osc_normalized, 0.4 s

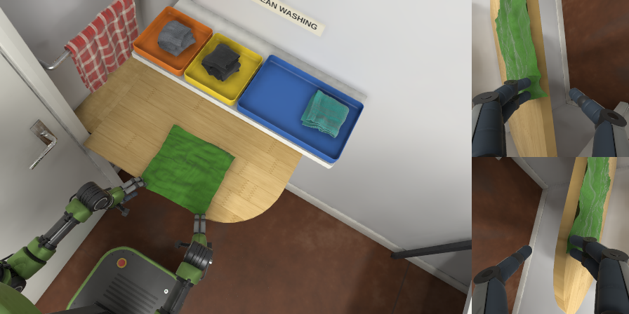R 442 -141 -14, 68 39 -62, 53 31 79, 59, tips 0 -38 145, 12 38 146, -12 38 146. L 433 136 0, 74 -28 -61, -58 21 -79, 59, tips 0 38 146, 12 -38 147, -12 -38 147. Base. Camera 246 -245 1284, 37 9 -93, 50 -86 11

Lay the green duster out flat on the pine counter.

[0.020, 0.027, 0.027, 0.000, 0.000, 0.000, 0.28, 0.000, 0.039, -0.001, 0.000, -0.034, 0.000, 0.000, -0.034, 0.000, 0.011, -0.010, -0.014, 0.000, 0.000, 0.000, 0.28, 0.000, -0.042, -0.002, 0.000, 0.036, -0.001, 0.000, 0.036, -0.001, 0.000, 0.000, 0.000]
